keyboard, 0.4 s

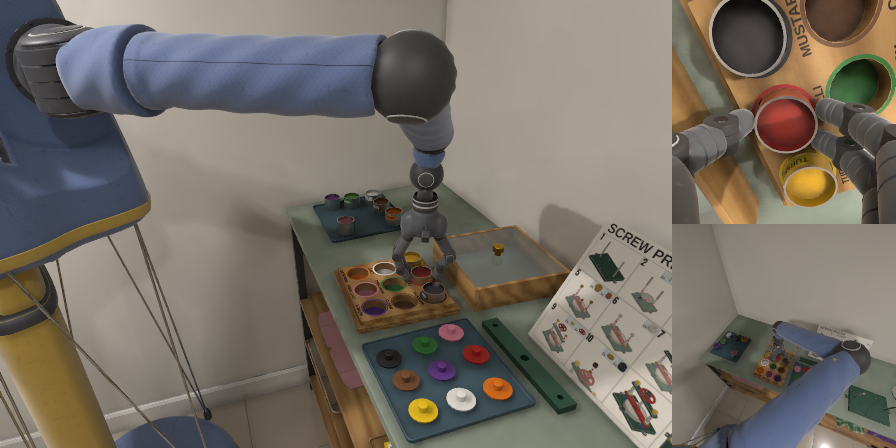R 177 696 1017, -1 100 0, -98 -1 19, 51, tips 0 -37 177, 15 37 179, -15 36 178. Camera 749, -3 47 88, 100 6 0

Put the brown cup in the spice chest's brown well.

> z6 thumb 0 -1 0 middle 0 2 0
